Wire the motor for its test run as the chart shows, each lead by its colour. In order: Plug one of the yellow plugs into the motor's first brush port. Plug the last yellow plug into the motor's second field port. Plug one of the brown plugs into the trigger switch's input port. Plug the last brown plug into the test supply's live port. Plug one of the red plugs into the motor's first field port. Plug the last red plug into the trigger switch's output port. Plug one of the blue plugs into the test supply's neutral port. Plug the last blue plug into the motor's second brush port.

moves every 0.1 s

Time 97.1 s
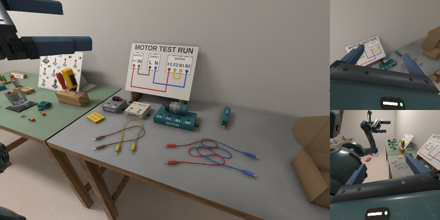C533 R548521277408507539538484591110e609591250 L461503324569507572563543435110e395567300 E514533

hold
B500501500
B501504498
B502508496
B503512494
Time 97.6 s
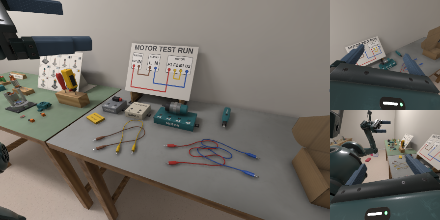C533 R548521277408507539538484591110e609591250 L461503324569507572563543435110e395567300 E514533

B504516493
B505520491
B505524489
B506527488
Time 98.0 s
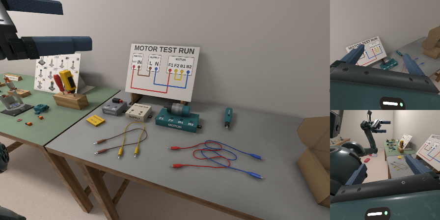C533 R548521277408507539538484591110e609591250 L461503324569507572563543435110e395567300 E514533

B507530487
B508532485
B509534484
B509536483
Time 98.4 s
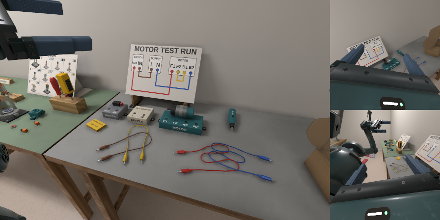C533 R548521277408507539538484591110e609591250 L461503324569507572563543435110e395567300 E514533

B509538483
B509539482
B510540482
B510540482
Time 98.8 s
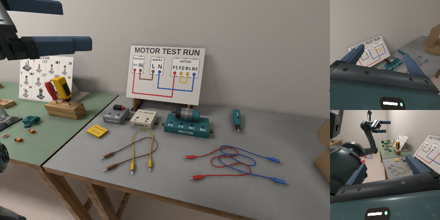C533 R548521277408507539538484591110e609591250 L461503324569507572563543435110e395567300 E514533

B509539482
B509538482
B509537483
B509536484
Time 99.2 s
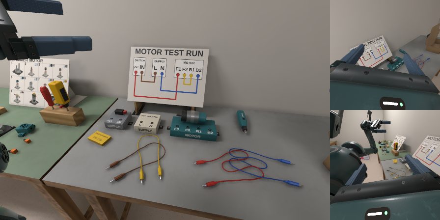C533 R548521277408507539538484591110e610591250 L461503324569507572563543435110e395567300 E514533

B508534484
B508531485
B507528487
B506526488
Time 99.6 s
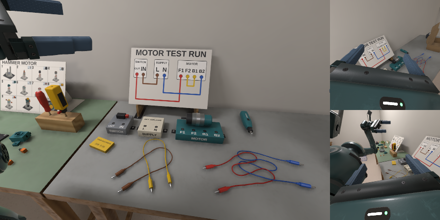C533 R548521277408507539538484591110e609591250 L461503324569507572563543435110e395567300 E514533

B505522490
B504519492
B504515493
B503511495
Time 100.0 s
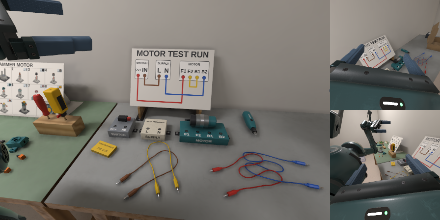C533 R548521277408507539538484591110e610591250 L461503324569507572563543435110e395567300 E514533

B502507497
hold
hold
B500501499
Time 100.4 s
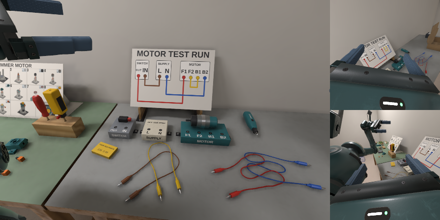C533 R548521277408507539538484591110e610591250 L461503324569507572563543435110e395567300 E514533

hold
B501503498
B501504498
B501506498
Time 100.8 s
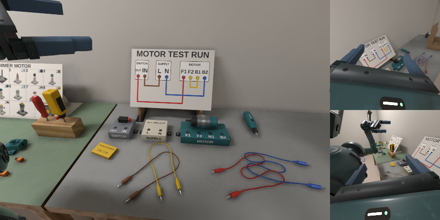C533 R548521277408507539538484591110e609591250 L461503324569507572563543435110e395567300 E514533

B501506498
B502507497
B502507496
B502508496
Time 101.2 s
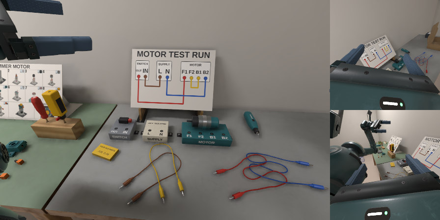C533 R548521277408507539538484591110e609591250 L461503324569507572563543435110e395567300 E514533

B502509496
B502509496
B502510496
B502510496
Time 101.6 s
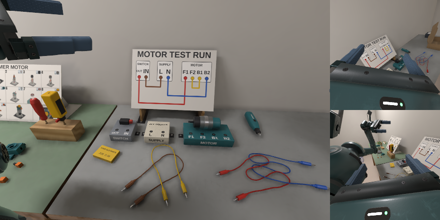C533 R548521277408507539538484591110e609591250 L461503324569507572563543435110e395567300 E514533

B502510495
B502510495
B503511495
B503511495
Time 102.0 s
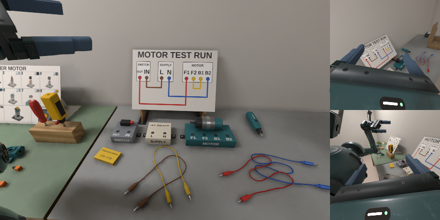C533 R548521277408507539538484591110e609591250 L461503324569507572563543435110e395567300 E514533

B503511495
B502511495
B502511495
B502510495
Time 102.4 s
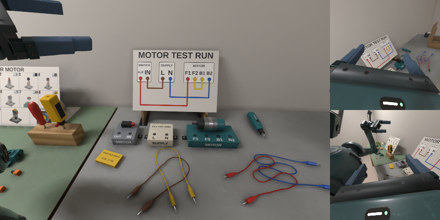C533 R548521277408507539538484591110e609591250 L461503324569507572563543435110e395567300 E514533

B503510496
B502509496
B502509496
B502509496
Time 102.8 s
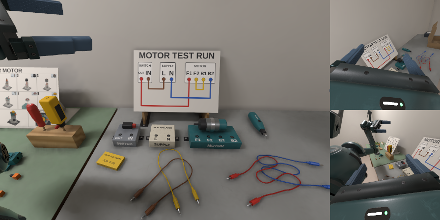C533 R548521277408507539538484591110e610591250 L461503324569507572563543435110e395567300 E514533

B502508496
B502507496
B501506497
B501506498
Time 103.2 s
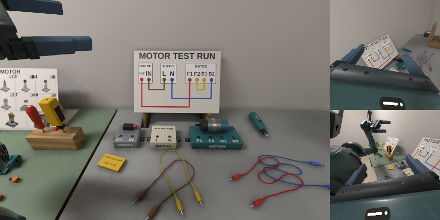C533 R548521277408507539538484591110e609591250 L461503324569507572563543435110e395567300 E514533

B501505498
B501504498
B501503498
hold
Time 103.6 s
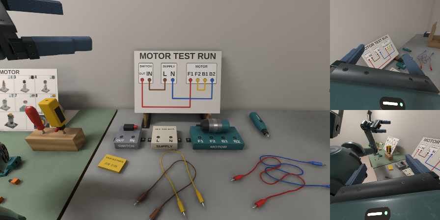C533 R548521277408507539538484591110e609591250 L461503324569507572563543435110e395567300 E514533

B500501500
hold
hold
hold
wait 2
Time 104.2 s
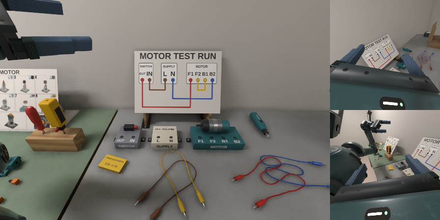C533 R548521277408507539538484591110e609591250 L461503324569507572563543435110e395567300 E514533

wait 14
E493505
E471520
E442540
E420555
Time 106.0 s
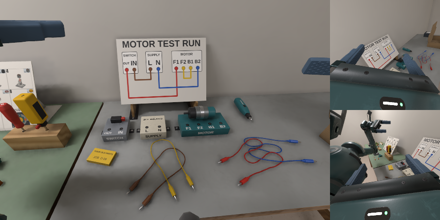C539 R541519284404507526525484596110e605589266 L448501319559507581571543444110e386565286 E506539

E419556
E440541
hold
hold
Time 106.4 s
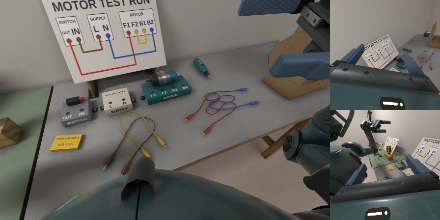C549 R526516294400507502500484599110e593585292 L428498305537507593583543464110e376562258 E492548

hold
hold
hold
hold
R499506501497498497500
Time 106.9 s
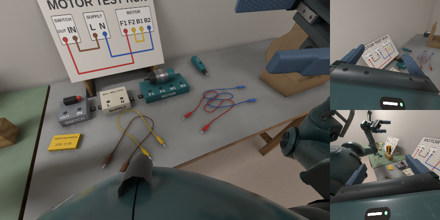C549 R525516294400508500499484599110e592585293 L427498304536507593583543464110e375561257 E491549

R497512501493497494500
R496517502490496490500
R495521502488495488495
R495522503487495487500
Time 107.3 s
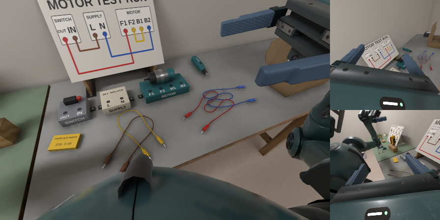C549 R523523295403521492491500600106e595584292 L427498304536507593583543464110e375561257 E491549

R495523503487496486488
R495522503488496486500
R495522503488497486494
R495522503488497485500
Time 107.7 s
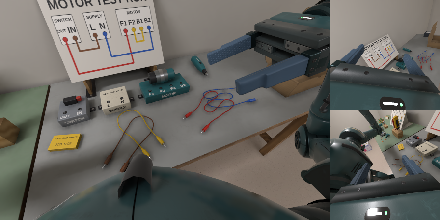C549 R521533296410538481488521597092e598580293 L427498304536507593583543464110e375561257 E491549

R495522503488498485493
R495521503489498485500
R495521503490499485494
R495522503490499484500
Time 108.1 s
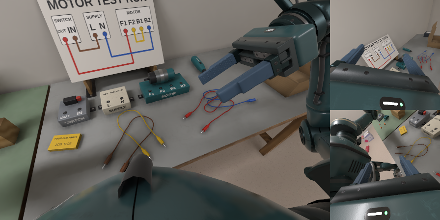C549 R519542297421553471492538592079e600576295 L427498304536507593583543464110e375561257 E491549

R495521503490500484493e494492510
R494521504490500484500
R494521504491500483494e497487511
R495521503491501483500e503481509
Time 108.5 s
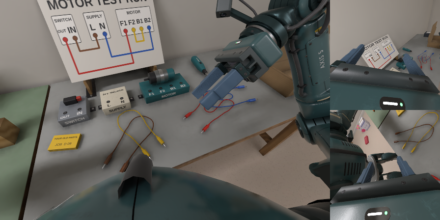C549 R517551299436566462503552586066e598572300 L427498304536507593583543464110e375561257 E491549

R495521503492502483493e503480509
R494521503492502483500e495484511
R494521504493502483494e491486512
R494521504494502482500e492484512
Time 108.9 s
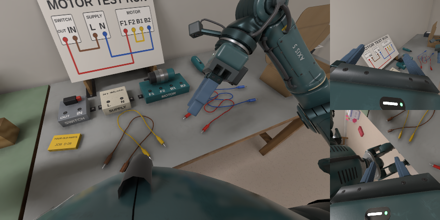C549 R514560300453576456519558579053e597565304 L427498304536507593583543464110e375561257 E491549

R494521503494502482497e493482512
R494520503494502482500e491479513
R494521504495503482500e492478512
R493521504496503482500e487479513
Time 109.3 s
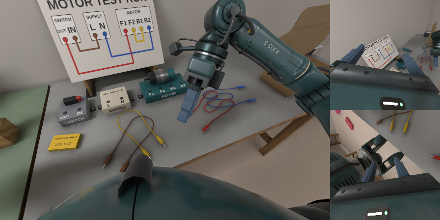C549 R512569302472582450537557573050e593556309 L427498304536507593583543464110e375562257 E491549

R493521504497503482500e483482513
R493520504498503482500e480483513
R493520504498503482500e480483512
R492521504498503481500e477483512
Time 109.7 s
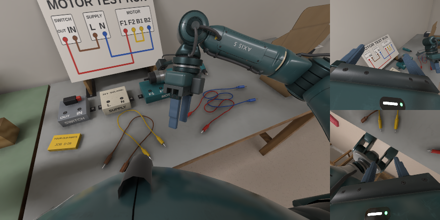C549 R509577303493585448554547569050e585549315 L427497304536507593583543464110e375561257 E491549

R491520504499503481500e472482512
R491520504500503481500e470483511
R490520505501503482500e470484509
R490519505501503482500e465485508
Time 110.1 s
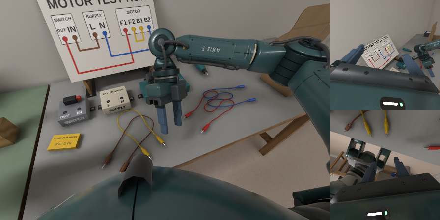C549 R505586305514584447568530567050e573542319 L427497304536507593583543464110e375561257 E491549

R489518505502503482500e463484507
R488519506503503482500e461486504
R487518506503503482500e457490502
R489515505503502485500e461491500
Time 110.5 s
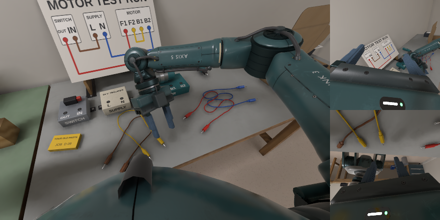C549 R500594307534579449576509564050e556537321 L427498304536507593583543464110e375562257 E491549

R492511504502501489500e470490498
R495507503502501493500e479491498
R497504502e489492498
R499501501501500499500
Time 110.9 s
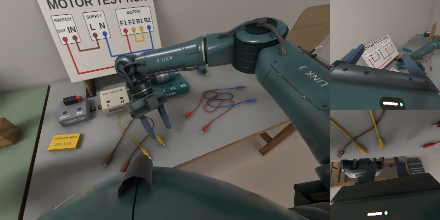C549 R498596309541577450577500564050e546532320 L427497304536507593583543464110e375561257 E491549

hold
hold
hold
R499511501500501500478
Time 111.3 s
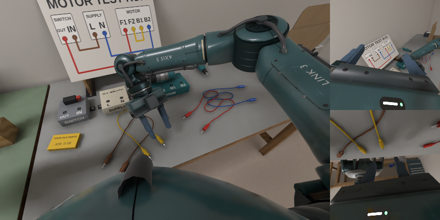C549 R498596309541577451577500564049e546532320 L427497304536507593583543464110e375561257 E491549

R498521503
R497526503
R498525502
R499521501500501500500
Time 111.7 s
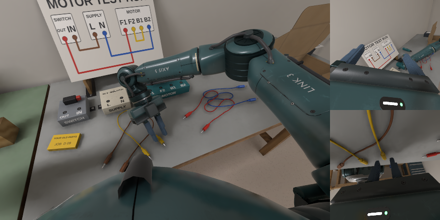C549 R497606310541577450578500563028e544537320 L427497304536507593583543464110e375561257 E491549

R499516501
R500510501
R500506500
R500503500
R500503500
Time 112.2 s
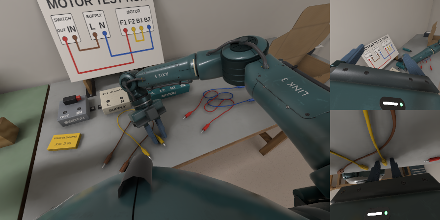C549 R497610310540576450578500562028e543540320 L427497304536507593583543464110e375561257 E491549

hold
hold
R500503500500500501472
hold
hold
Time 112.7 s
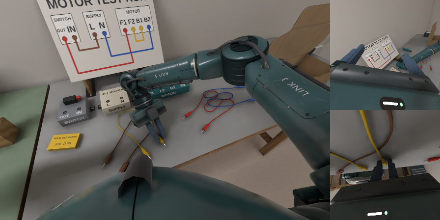C549 R497610311541576450578499562013e543540320 L427497304536507593583543464110e375561257 E491549

hold
hold
hold
R498496498500500501500
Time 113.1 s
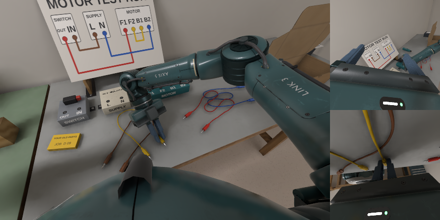C549 R497610310540577450578500562012e543540320 L427497304536507593583543464110e375561257 E491549

R497483499502500502500
R494466500504500504500
R489453501505500506500
R485448502506500507500
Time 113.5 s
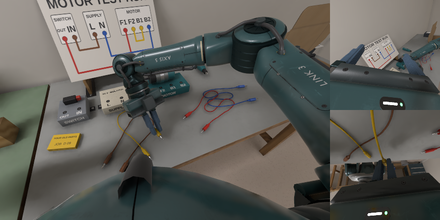C549 R494595310535582455578501563012e545532320 L427497304536507593583543464110e375561257 E491549

R482446502506499509500
R481447502506499510500
R480448502506500510500
R478449502506500511500
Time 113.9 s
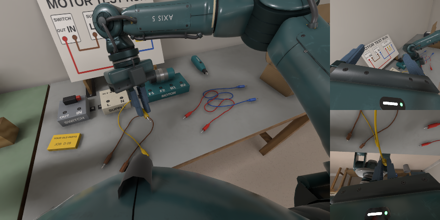C549 R485573312523590463577506563012e547519318 L427497304536507593583543464110e375561257 E491549

R476449501506499512500e499471492
R476448501506499513500
R476448502506499514500
R475450502506499514500
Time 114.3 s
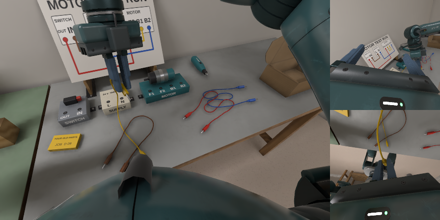C549 R475552312505596472574515566012e546509315 L427498304536507593583543464110e375562257 E491549

R474449502506500514500
R474449501506500514500
R474448502506500515500
R474448502505500515500
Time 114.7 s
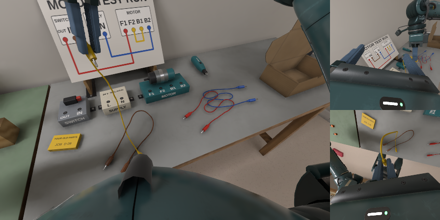C549 R464530313485597480570524567012e543500310 L427498304536507593583543464110e375561257 E491549

R475448502505501514500
R475448502506501514500
R475448502506501514500
R478447503506501515500
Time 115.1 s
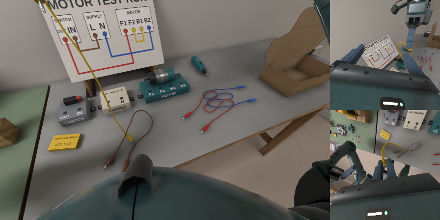C549 R454508314466593488565533569012e537492304 L427498304536507593583543464110e375561257 E491549

R483447504507502515500
R497453505508504516500
R516464505509505515500
R535481507509506513500
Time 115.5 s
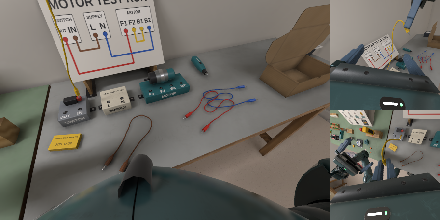C549 R455490316446584502561538570012e543486300 L427498304536507593583543464110e376562257 E491549

R547498507507505509500e567503509
R551512506506505505500
R552519505505504502500
R551524506505504500500
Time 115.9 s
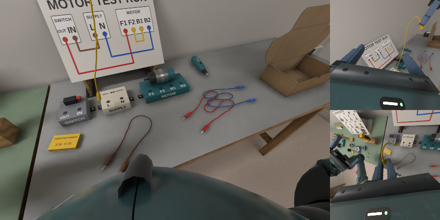C549 R476495319440579513563536569012e570490303 L427498304536507593583543464110e375562257 E491549

R550527508505504499500
R547531510506505499500
R544534513506505498500
R540538516506505497500
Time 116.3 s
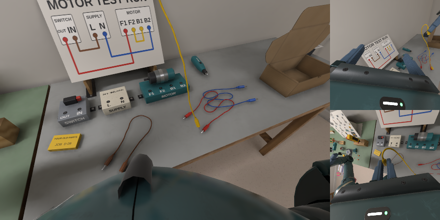C549 R496508323442578524568530567012e591499301 L427498304536507593583543464110e375561257 E491549

R535541519506505496500
R530544521506505496500
R525546523507505496500e524521492
R520548524507504496500
